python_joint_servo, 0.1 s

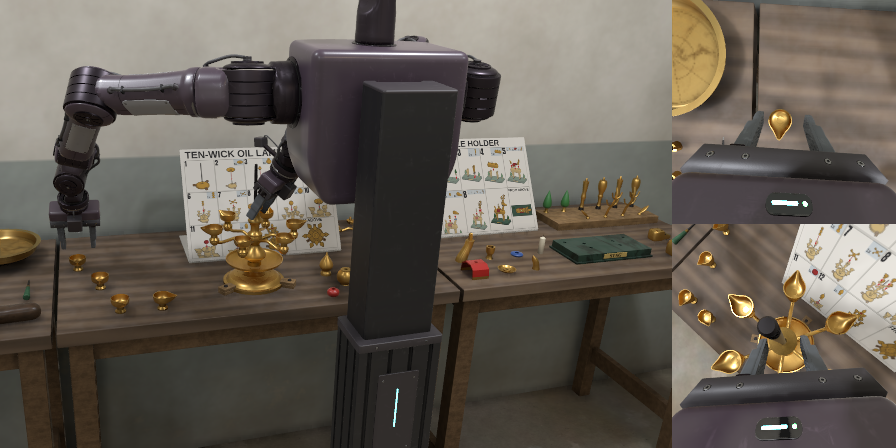R joints 96 6 -113 109 -49 -27 -38, 403 123 969, 36 36 -86, 71 -71 0, 45. L joints 82 61 -122 61 -30 12 -82, 570 533 852, 38 -2 -93, -6 -100 0, 57. Torso joints 812. Base. Camera -1132 511 1536, 87 -34 -35, -34 -94 6
right.servo_j([1.668, 0.097, -1.973, 1.906, -0.855, -0.477, -0.656])
right.gripper.move(0.045)
left.servo_j([1.425, 1.069, -2.134, 1.061, -0.517, 0.215, -1.436])
left.gripper.move(0.057)
torso.move(0.812)
base.move(0.000, 0.000, 0.000)

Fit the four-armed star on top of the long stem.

right.servo_j([1.691, 0.167, -1.977, 2.002, -0.859, -0.491, -0.655])
left.servo_j([1.425, 1.070, -2.134, 1.062, -0.518, 0.214, -1.436])
